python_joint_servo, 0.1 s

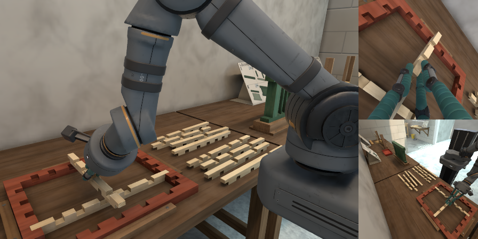R joints -92 53 43 124 61 -48 90, 521 350 67, 77 -1 -64, 64 -1 77, 21. Torso joints 714. Base. Camera -52 563 397, 70 -64 -31, -67 -74 1
arm.servo_j([-1.604, 0.919, 0.758, 2.160, 1.069, -0.829, 1.572])
arm.gripper.move(0.021)
torso.move(0.714)
base.move(0.000, 0.000, 0.000)

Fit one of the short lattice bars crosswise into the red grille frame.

arm.servo_j([-1.606, 0.921, 0.770, 2.156, 1.058, -0.835, 1.587])
arm.gripper.move(0.009)
